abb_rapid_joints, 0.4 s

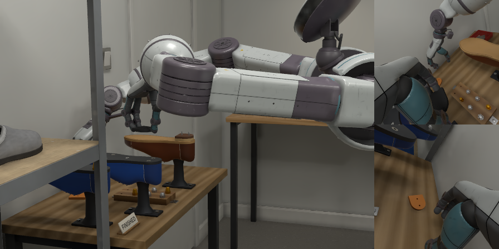R joints -42 138 54 69 136 -39 -43, 932 -305 82, 2 -2 -100, 68 73 0, 62, tips 21 17 153, 30 99 155, 6 99 155. L joints 132 29 -86 110 71 -71 52, 699 -105 260, 0 0 -100, -83 56 0, 48, tips 24 -23 153, 30 -91 155, 6 -91 154. Torso joints 328. Base. Camera 411 1650 567, 9 -98 -17, -100 -9 -1
T_ROB_R: MoveAbsJ [-41.9,138.1,53.7,68.6,135.6,-38.6,-43.4], vmax, fine, tool0;
T_ROB_R: g_MoveTo 61.7;
T_ROB_R: Set_thumb [21.4,17.0,153.4];
T_ROB_R: Set_index [30.2,99.1,154.6];
T_ROB_R: Set_middle [5.5,99.2,155.0];
T_ROB_L: MoveAbsJ [131.8,28.6,-85.5,110.4,71.1,-71.0,52.3], vmax, fine, tool0;
T_ROB_L: g_MoveTo 47.9;
T_ROB_L: Set_thumb [23.9,-23.0,153.4];
T_ROB_L: Set_index [30.5,-91.3,154.6];
T_ROB_L: Set_middle [6.3,-91.4,153.9];
Set_torso [328.3];
Set_base [0.0,0.0,0.0];

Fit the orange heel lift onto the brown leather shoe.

T_ROB_R: MoveAbsJ [-46.7,145.0,58.8,64.3,133.2,-38.6,-41.0], vmax, fine, tool0;
T_ROB_R: g_MoveTo 61.8;
T_ROB_R: Set_thumb [21.4,16.7,153.4];
T_ROB_R: Set_index [30.1,99.2,154.6];
T_ROB_R: Set_middle [5.6,99.3,154.9];
T_ROB_L: MoveAbsJ [131.6,28.6,-85.6,110.5,70.9,-70.9,52.3], vmax, fine, tool0;
T_ROB_L: g_MoveTo 33.1;
T_ROB_L: Set_thumb [28.4,-77.1,132.4];
T_ROB_L: Set_index [29.0,-54.8,142.5];
T_ROB_L: Set_middle [6.6,-71.3,146.7];
Set_torso [330.4];
Set_base [0.1,0.1,0.0];
